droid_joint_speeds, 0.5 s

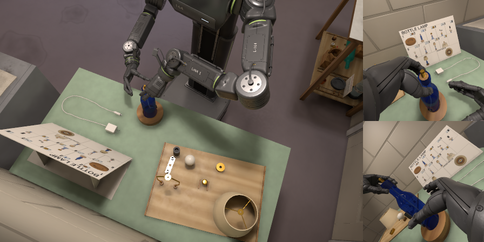R joints -23 16 -8 108 112 -28 -14, 397 -88 142, 23 97 -3, 97 -23 0, 81, tips 13 -9 104, 18 87 105, 3 88 105, -10 88 102, -24 86 87. L joints 88 31 -111 129 26 -68 134, 435 -13 226, 6 -48 -88, -99 -14 1, 31, tips 12 -16 105, 20 -60 106, 5 -60 106, -8 -35 47, -18 -35 43. Torso joints 785. Base. Camera 789 371 1126, -33 -20 -92, -56 83 2

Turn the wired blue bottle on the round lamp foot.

[0.00, 0.00, 0.00, 0.00, 0.00, 0.00, 0.00, 0.00, 0.000, 0.000, 0.000, 0.000, 0.000, 0.000, 0.000, 0.000, 0.000, 0.000, 0.000, 0.000, 0.000, 0.000, 0.000, 0.00, 0.00, 0.00, 0.00, 0.00, 0.00, 0.00, 0.45, 0.000, 0.004, 0.000, 0.000, -0.006, 0.000, 0.002, -0.004, 0.000, 0.000, 0.001, 0.010, 0.001, 0.004, 0.013, 0.000, 0.000, 0.000, 0.000]
